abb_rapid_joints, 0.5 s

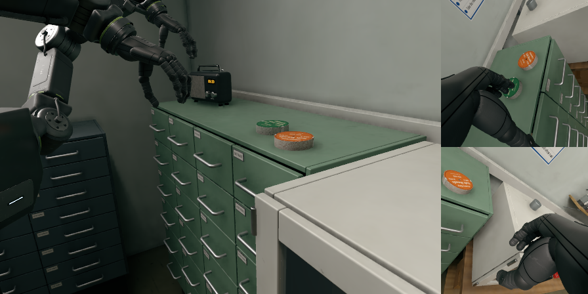R joints 149 0 -109 87 -71 62 -107, 455 138 339, 13 6 -99, 97 22 14, 40, tips 13 15 104, 18 66 106, 3 68 105, -10 67 102, -23 69 92. L joints 32 140 -14 92 142 -75 -10, 325 467 411, 0 0 -100, -100 0 0, 81, tips 13 10 103, 18 -89 104, 3 -90 105, -11 -90 102, -24 -88 86. Torso joints 869. Camera 710 -360 414, -29 91 -30, 96 29 -5
T_ROB_R: MoveAbsJ [149.3,-0.1,-109.0,86.6,-71.3,62.3,-107.1], vmax, fine, tool0;
T_ROB_R: g_MoveTo 39.5;
T_ROB_R: Set_thumb [13.2,14.7,104.2];
T_ROB_R: Set_index [17.6,66.0,105.6];
T_ROB_R: Set_middle [3.4,67.6,104.8];
T_ROB_R: Set_ring [-10.5,67.2,102.3];
T_ROB_R: Set_little [-22.8,68.9,91.6];
T_ROB_L: MoveAbsJ [32.3,140.3,-13.6,91.8,141.8,-75.4,-9.5], vmax, fine, tool0;
T_ROB_L: g_MoveTo 80.6;
T_ROB_L: Set_thumb [12.6,10.3,103.3];
T_ROB_L: Set_index [17.7,-89.0,104.3];
T_ROB_L: Set_middle [3.4,-89.5,105.3];
T_ROB_L: Set_ring [-10.5,-90.1,102.1];
T_ROB_L: Set_little [-23.6,-87.9,85.7];
Set_torso [868.6];

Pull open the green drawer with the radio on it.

T_ROB_R: MoveAbsJ [124.9,-8.1,-104.4,82.4,-107.2,51.6,-100.2], vmax, fine, tool0;
T_ROB_R: g_MoveTo 40.2;
T_ROB_R: Set_thumb [12.2,12.7,104.2];
T_ROB_R: Set_index [17.6,65.1,105.6];
T_ROB_R: Set_middle [3.4,65.2,105.1];
T_ROB_R: Set_ring [-10.5,66.1,102.3];
T_ROB_R: Set_little [-22.7,68.3,91.6];
T_ROB_L: MoveAbsJ [32.2,140.4,-13.4,91.6,141.9,-75.6,-9.5], vmax, fine, tool0;
Set_torso [867.7];
